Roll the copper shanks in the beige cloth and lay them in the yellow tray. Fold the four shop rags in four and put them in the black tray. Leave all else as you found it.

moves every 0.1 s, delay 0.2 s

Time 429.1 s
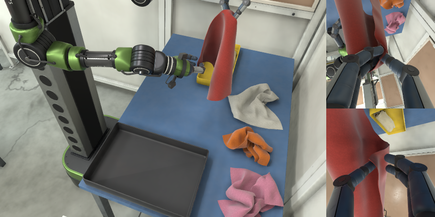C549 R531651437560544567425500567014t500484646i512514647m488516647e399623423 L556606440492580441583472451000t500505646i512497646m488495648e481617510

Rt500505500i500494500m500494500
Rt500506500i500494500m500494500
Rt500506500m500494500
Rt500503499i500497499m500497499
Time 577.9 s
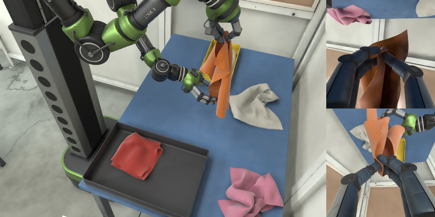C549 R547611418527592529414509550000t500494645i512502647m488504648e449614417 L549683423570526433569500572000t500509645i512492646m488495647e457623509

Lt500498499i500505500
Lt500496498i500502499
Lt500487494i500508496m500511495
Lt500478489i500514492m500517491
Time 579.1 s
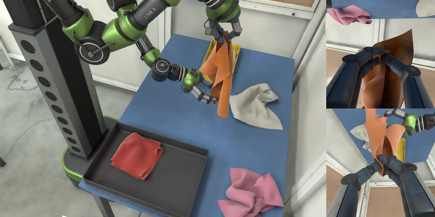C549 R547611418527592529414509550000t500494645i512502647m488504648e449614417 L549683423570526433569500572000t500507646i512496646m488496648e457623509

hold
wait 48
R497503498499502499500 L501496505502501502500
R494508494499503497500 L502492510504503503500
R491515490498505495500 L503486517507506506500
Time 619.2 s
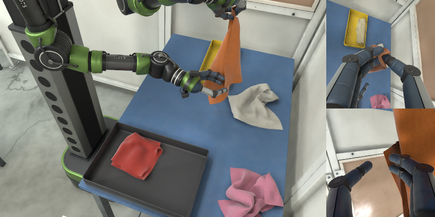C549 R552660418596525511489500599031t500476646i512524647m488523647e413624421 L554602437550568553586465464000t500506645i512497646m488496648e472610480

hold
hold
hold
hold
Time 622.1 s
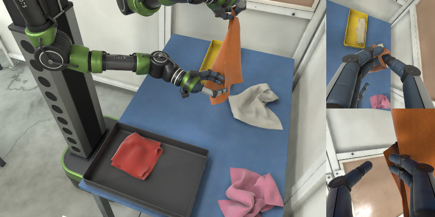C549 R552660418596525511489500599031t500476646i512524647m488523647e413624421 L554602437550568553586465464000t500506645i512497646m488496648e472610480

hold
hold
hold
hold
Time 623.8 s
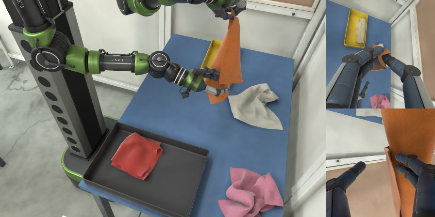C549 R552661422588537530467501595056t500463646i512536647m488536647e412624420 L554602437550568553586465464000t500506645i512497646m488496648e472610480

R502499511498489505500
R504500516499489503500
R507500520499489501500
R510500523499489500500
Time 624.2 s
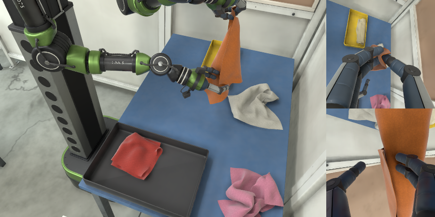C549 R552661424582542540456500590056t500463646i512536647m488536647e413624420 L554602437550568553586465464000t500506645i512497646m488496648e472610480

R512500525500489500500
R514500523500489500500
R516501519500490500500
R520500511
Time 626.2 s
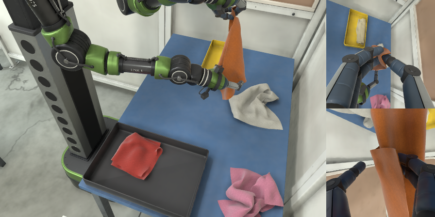C549 R564661429571543555438500579056t500463646i512536647m488536647e429622419 L554602437550568553586465464000t500506645i512497646m488496648e472610480

hold
hold
hold
hold
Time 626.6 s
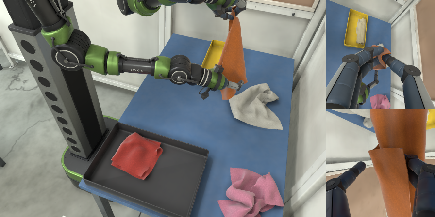C549 R564661429571543555438500579056t500463646i512536647m488536647e429622419 L554602437550568553586465464000t500506645i512497646m488496648e472610480

hold
hold
hold
hold
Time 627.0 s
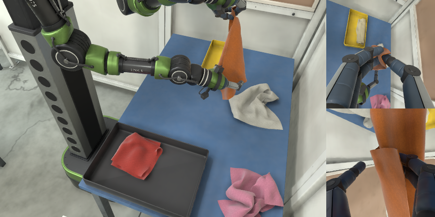C549 R564661429571543555438500579056t500463646i512536647m488536647e429622419 L554602437550568553586465464000t500506645i512497646m488496648e472610480

hold
hold
hold
hold
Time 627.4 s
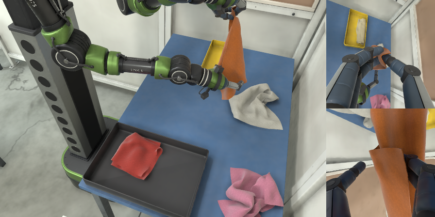C549 R564661429571543555438500579056t500463646i512536647m488536647e429622419 L554602437550568553586465464000t500506645i512497646m488496648e472610480

hold
R498500501500501500500t500502500i500498500m500498500
R496500501501503499500t500505500i500495500m500495500
R494500501501504499500t500505500i500495500m500495500
R492500502501505498500t500505500i500495500m500494500
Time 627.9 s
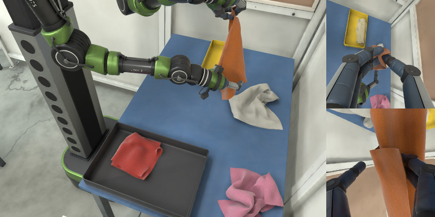C549 R564661429571543555439500579055t500463646i512535647m488535647e428622419 L554602437550568553586465464000t500506645i512497646m488496648e472610480

R492499502501505498500t500505500i500494500m500494500
R492499501501505498500t500505500i500494500m500494500
R493499501501505498500t500505500i500494500m500494500
R492500501501505499500t500506500i500494500m500494500 L499499501
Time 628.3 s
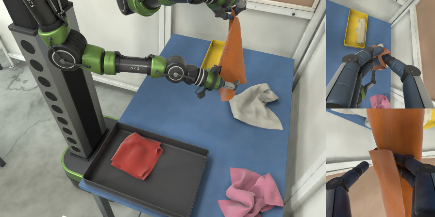C549 R562661429575541552443500582041t500470646i512528647m488528647e425622419 L554602437550568553586465464000t500506645i512497646m488496648e472610480

R492500502501505499500t500505500i500494500m500494500
R493499502501505498500t500505500i500494500m500494500
R493499502501505498500t500505500i500494500m500494500
R493500502501505498500t500505500i500494500m500494500
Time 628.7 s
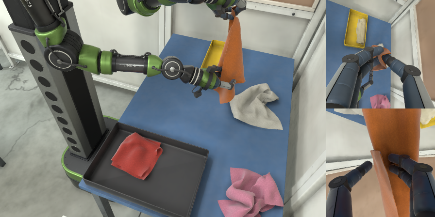C549 R560662429578540548448500585028t500476646i512521647m488521647e422623420 L554602437550568553586465464000t500506645i512497646m488496648e472610480

R494500503t500505500i500494500m500494500
R496499503t500505500i500494500m500494500
R497499504t500505500i500494500m500494500
R497499504t500506500i500494500m500494500
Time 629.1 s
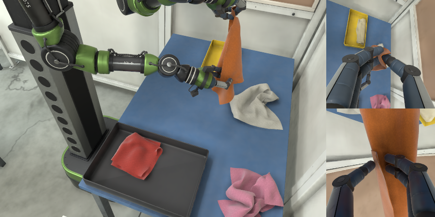C549 R558662430581538544452500588015t500482646i512514647m488515647e420623420 L554601437550568553586465464000t500506645i512497646m488496648e472610480

R497499505t500506500i500494500m500494500
R497499505t500506500i500494500m500494500
R497499505t500506499i500494499m500493499
R497500504t500506499i500494499m500493499
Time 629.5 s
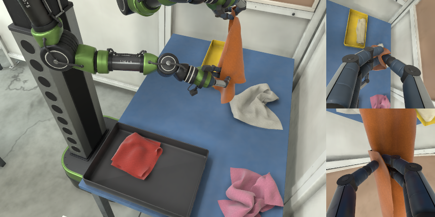C549 R558661431581538544452500588002t500489646i512508647m488508647e419624420 L554602437550568553586465464000t500506645i512497646m488496648e472610480

Rt500506499i500494499
R498500502t500505498i500495498m500495498
Rt500514493i500488494m500488494
R499499501t500522488i500482490m500481490
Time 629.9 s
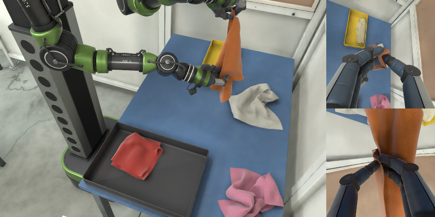C549 R557662432581538544452500588000t500491646i512505648m488505648e418624421 L554601437550568553586465464000t500506645i512497646m488496648e472610480

Rt500524486i500480489m500480489
Rt500523487i500480490
hold
hold
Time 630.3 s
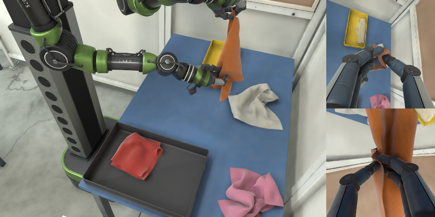C549 R557662432581538544452500588000t500493645i512504647m488503647e418624421 L554602437550568553586465464000t500506645i512497646m488496648e472610480

hold
hold
hold
hold
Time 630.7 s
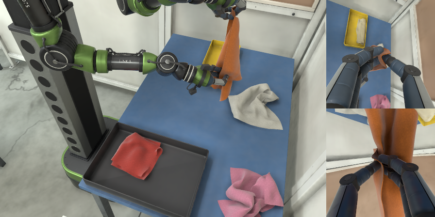C549 R557661432581538544452500588000t500493645i512504647m488503647e418624421 L554602437550568553586465464000t500506645i512497646m488496648e472610480

hold
hold
hold
hold
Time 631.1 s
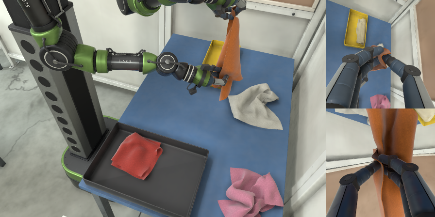C549 R557661432581538544452500588000t500493645i512504647m488503647e418624421 L554602437550568553586465464000t500506645i512497646m488496648e472610480

hold
hold
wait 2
R497501498499500501500 L499501503499500500500
R495502494497499502500 L498503504498500501500
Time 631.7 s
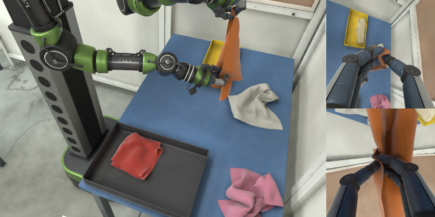C549 R557661432581538544452500588000t500493645i512504647m488503647e418624421 L554602437550568553586465464000t500506645i512497646m488496648e472610480

R492503489494498503500 L498505507496501502500
R489504485491497504500 L498507509494502502500
R487503482489496504500 L498509511493503502500
R485503480488496505500 L498510512492503502500
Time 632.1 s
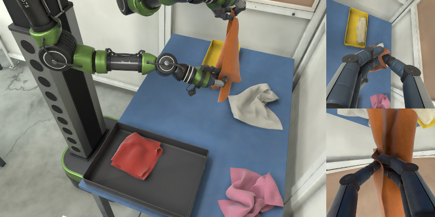C549 R556662430580540544452502587000t500493645i512504647m488503647e417624420 L554603438549570552587465465000t500506645i512497646m488496648e472611481

R484502479487496506500 L498511513492503503500
R484500479487496506500 L498511513491503503500
R485498479487495506500 L498512513491503503500
R485497480487495506500 L498512513491503503500
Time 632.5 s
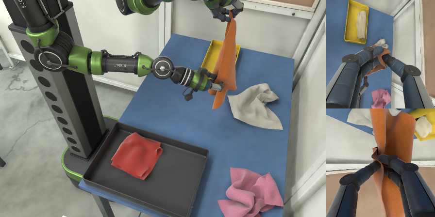C549 R551664424576550541448510585000t500493645i512504647m488503647e414624420 L554606441549575544586464465000t500506645i512497646m488496648e471614486

R484495481487495506500m500482490 L498512514492503503500
R484493482487496506500 L498512513491503503500
R484491483487496506500 L498512513491503503500
R485489483487496506500 L498512513491503503500
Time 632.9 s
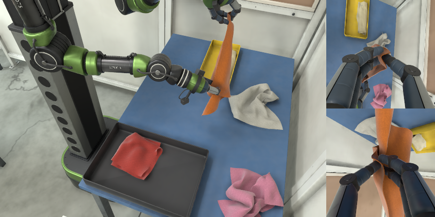C549 R546663417570561537442518580000t500493645i512504647m488503647e411624420 L553610445548581535587464465000t500506645i512497646m488496648e469617492

R485488485487495507500 L498512514492503503500
R486487486487495507500 L498512514492503503500
R486485487487495506500 L498511513491503503500
R487483488487496506500 L498512513491503503500
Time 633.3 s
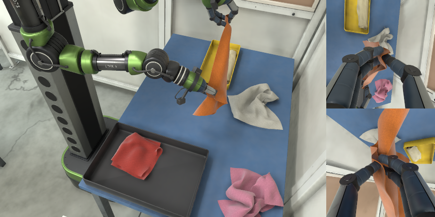C549 R541661411564571531437525574000t500493645i512504647m488503647e409624420 L553615449546585525587464466000t500506645i512497646m488496648e467619498

R487482490486496506500 L498512513491503503500
R488481492486496506500 L498512513491503503500
R488480494487495506500 L498512513491503503500
R489478495487495506500 L498512513491503503500
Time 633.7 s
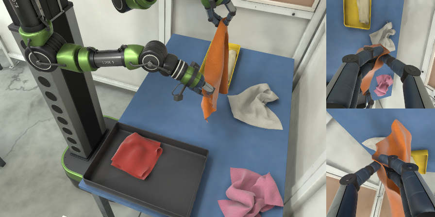C549 R537656406557579523431530566000t500493645i512504647m488502647e408624420 L553619452543589515587463466000t500506645i512497646m488496648e464621505

R489477497487495506500 L498512513492503503500
R490476498487496506500 L498512513492503503500
R490476500487496506500 L498513513491503503500
R491475502487496506500 L498512513491503503500
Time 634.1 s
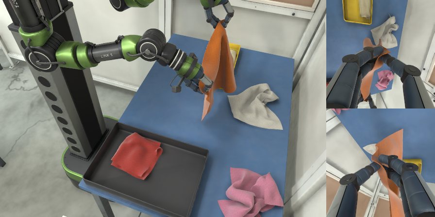C549 R533649404550585513426535557000t500493645i512504647m488502647e408624420 L552623456540591505587463467000t500506645i512497646m488496648e461623510

R491474504487495507500 L498513513491503503500
R492474505487496507500 L498512513491503502500
R493475507488496506500 L498511513492503502500
R494477508489496505500 L498510512493502502500
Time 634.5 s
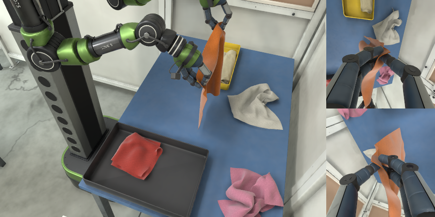C549 R530642404544590503421537548000t500493645i512504647m488502647e410624420 L552627460537593494587463468000t500506645i512497646m488497647e456624516

R495481507491497504500 L498508509494502502500
R496485506493498503500 L498507507495501502500
R498491504496499502500 L499504504497501501500
hold
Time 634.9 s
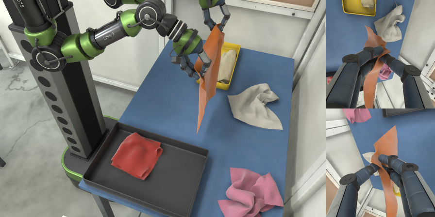C549 R528634406538592493417538540000t500493645i512504647m488502647e413624420 L552631464534593485587463468000t500506645i512497646m488497647e452624520

R499498501
hold
hold
hold
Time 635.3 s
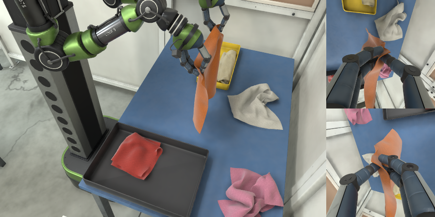C549 R528632407537592490415538538000t500493645i512504647m488502647e414624420 L552632464533593483587463469000t500506645i512497646m488497647e451624520

hold
hold
hold
L498499499
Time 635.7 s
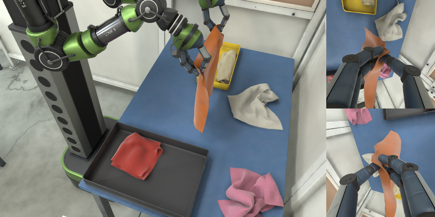C549 R528632407537592490415538538000t500493645i512504647m488502647e414624420 L552632464533593483587463469000t500506645i512497646m488497647e451624520

hold
hold
hold
hold
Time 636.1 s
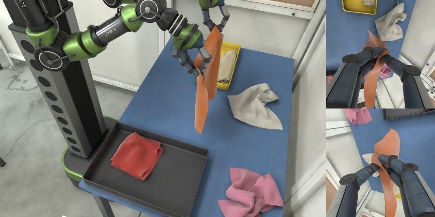C549 R528632407537592490415538538000t500493645i512504647m488502647e414624420 L552632464533593483587463469000t500506645i512497646m488497647e451624520

hold
hold
hold
hold
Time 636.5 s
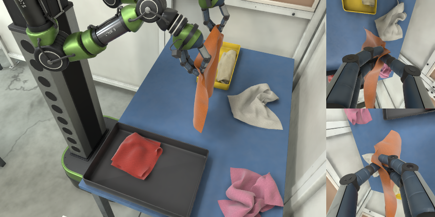C549 R528632407537592490415538538000t500493645i512504647m488502647e414624420 L551632464533593483587463469000t500506645i512497646m488497647e451624520

hold
hold
hold
hold
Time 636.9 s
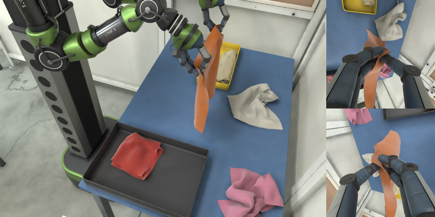C549 R528632407537592490415538538000t500493645i512504647m488502647e414624420 L551632464533593483587463469000t500506645i512497646m488497647e451624520

hold
hold
hold
hold
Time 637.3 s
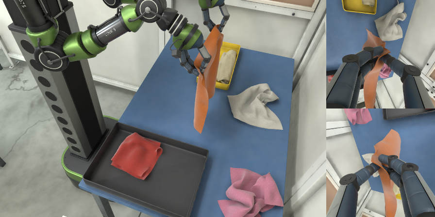C549 R528632407537592490415538538000t500493645i512504647m488502647e414624420 L551632464533593483587463469000t500506645i512497646m488497647e451624520

hold
hold
hold
hold
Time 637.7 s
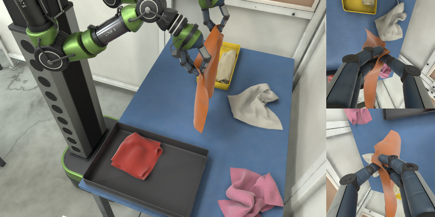C549 R528632407537592490415538538000t500493645i512504647m488502647e414624420 L551632464533593483587463469000t500506645i512497646m488497647e451624520

hold
hold
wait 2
R499499500498500501500 L499499501501499500500
R499499499496501502500 L500499501502498499500
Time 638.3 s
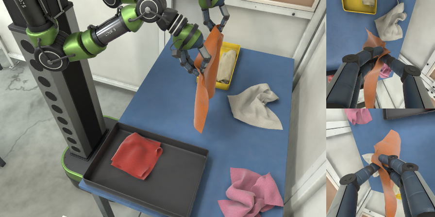C549 R528632407537592490415538538000t500493645i512504647m488502647e414624420 L551632464533593483587463469000t500506645i512497646m488497647e451624520

R499499499494503503500 L500500501504496499500
R498500499493504504500 L500500502505495498500
R498500499492505504500 L500500502506494498500
R498500499491505504500 L500499503506494498500
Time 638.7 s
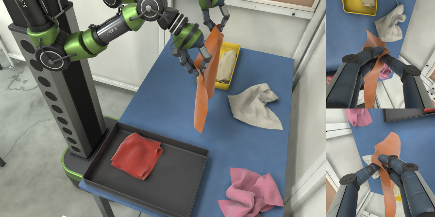C549 R528632407535593486415537538000t500493645i512504647m488502647e415624420 L552632464534593485588463470000t500506645i512497646m488497647e452624520

R498499499491505504500 L500499502506494498500
R499499499491505504500 L500499502506494498500
R499499499491505504500 L500499502506494498500
R498499499491505504500 L500500502505494498500
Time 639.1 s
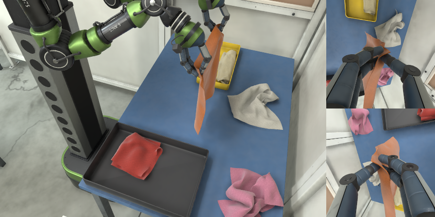C549 R528632406530592476416537539000t500493645i512504647m488502647e418624421 L552632465537593494589463473000t500506645i512497646m488497647e453624519

R498499499492504503500 L500499502505495498500
R498499499494503503500 L499499502504496499500
hold
hold
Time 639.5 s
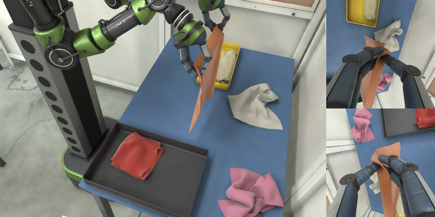C549 R527632405524591465416537540000t500493645i512504647m488502647e421623422 L553632466539592502590463477000t500506645i512497646m488497647e454624518

hold
R499499500500500500500 L499499500
hold
hold
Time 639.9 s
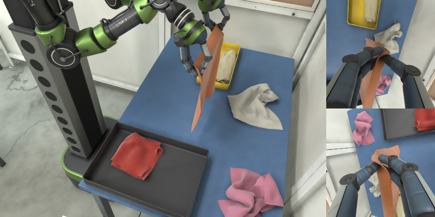C549 R527632405522590463416537540000t500493645i512504647m488502647e422623422 L552632466539592505590463478000t500506645i512497646m488497647e454624517

hold
hold
hold
hold
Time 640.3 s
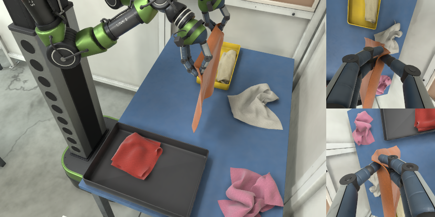C549 R528632405522590463416537540000t500493645i512504647m488502647e422623422 L552632466539592505590463478000t500506645i512497646m488497647e454624517

hold
hold
hold
hold
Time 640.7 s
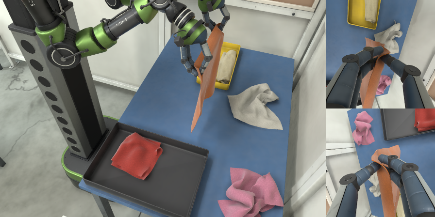C549 R528632405522590463416537540000t500493645i512504647m488502647e422623422 L552632466539592505590463478000t500506645i512497646m488497647e454624517

hold
hold
hold
hold
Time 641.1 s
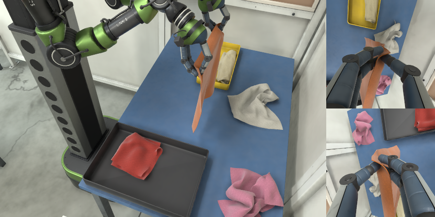C549 R528632405522590463416537540000t500493645i512504647m488502647e422623422 L552632466539592505590463478000t500506645i512497646m488497647e454624517

hold
hold
hold
hold
